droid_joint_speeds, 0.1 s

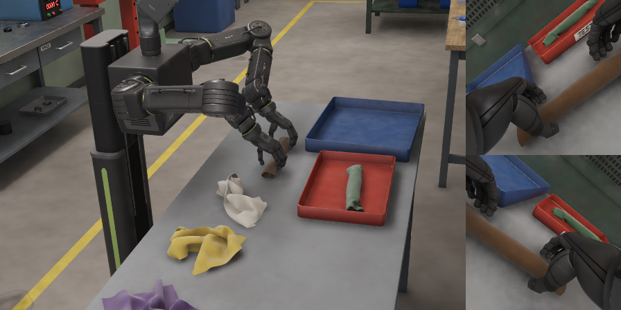R joints 102 17 -121 124 43 -70 125, 428 13 844, 0 12 -99, 100 1 0, 48, tips 12 9 105, 18 69 105, 3 70 105, -11 70 102, -24 72 91. L joints 100 55 -124 137 34 -64 103, 425 155 844, 0 -12 -99, -100 -1 1, 49, tips 13 -9 105, 18 -70 105, 3 -70 106, -10 -70 102, -23 -72 91. Torso joints 657. Base. Camera 920 -1788 1757, -30 86 -43, 95 30 -5

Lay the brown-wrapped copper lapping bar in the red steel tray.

[-0.01, 0.00, 0.01, 0.00, 0.00, -0.01, -0.01, 0.41, 0.000, 0.000, 0.000, 0.000, 0.000, 0.000, 0.000, 0.000, 0.000, 0.000, 0.000, 0.000, 0.000, 0.000, 0.000, -0.06, -0.02, 0.01, -0.04, -0.05, 0.01, 0.02, 0.41, 0.000, 0.000, 0.000, 0.000, 0.000, 0.000, 0.000, 0.000, 0.000, 0.000, 0.000, 0.000, 0.000, 0.000, 0.000, 0.001, 0.000, 0.000, 0.00]
